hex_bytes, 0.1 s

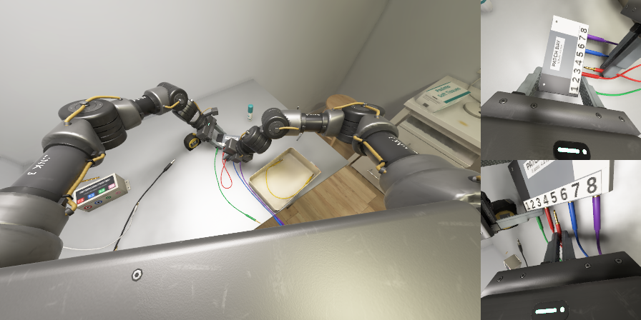R -59 589 374, -55 81 18, 81 57 -11, 7. L -86 588 469, 61 79 -8, -14 0 -99, 70. Base. Head -8 58. Camera 609, 0 85 52, 100 0 0

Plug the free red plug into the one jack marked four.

800800800800800800FFF80080080080080080074C800800800800800
